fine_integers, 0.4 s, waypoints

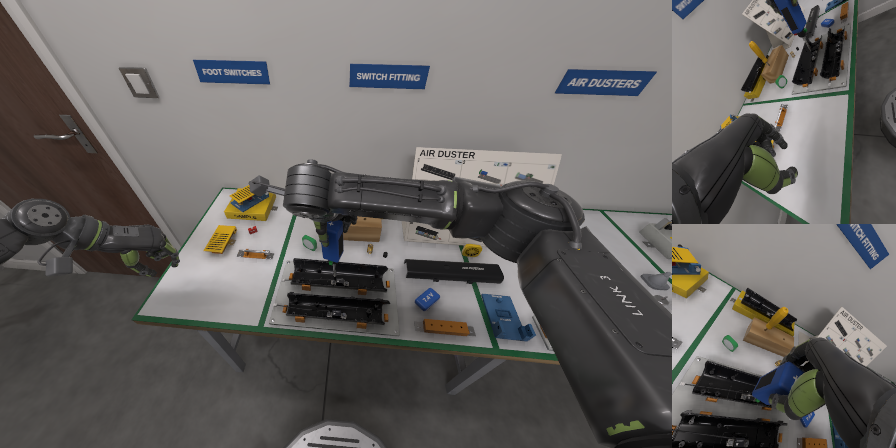R 489 50 224, 0 -2 -100, 96 -27 1, 36, tips 16 20 124, 20 71 126, 3 71 126, -13 67 120, -28 88 110. L 421 442 146, 0 1 -100, -63 77 1, 18, tips 15 -24 124, 15 -70 125, 6 -43 74, -10 -40 66, -22 -39 60. Base. Camera 105 10 636, 71 5 -70, 7 -100 0
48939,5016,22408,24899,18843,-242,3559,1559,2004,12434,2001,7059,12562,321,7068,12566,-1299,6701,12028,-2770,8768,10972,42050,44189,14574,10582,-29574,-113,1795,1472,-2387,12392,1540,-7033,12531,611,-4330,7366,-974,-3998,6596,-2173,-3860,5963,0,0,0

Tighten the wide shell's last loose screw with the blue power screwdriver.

48890,5013,21936,24872,18825,-226,2051,1784,6422,10616,1990,4690,11820,350,5896,12157,-1195,5881,11801,-2773,8873,10970,42037,44116,14637,10580,-29576,-117,1816,1484,-2335,12397,1539,-7027,12530,602,-4344,7393,-977,-4087,6565,-2156,-3855,5965,2,56,0
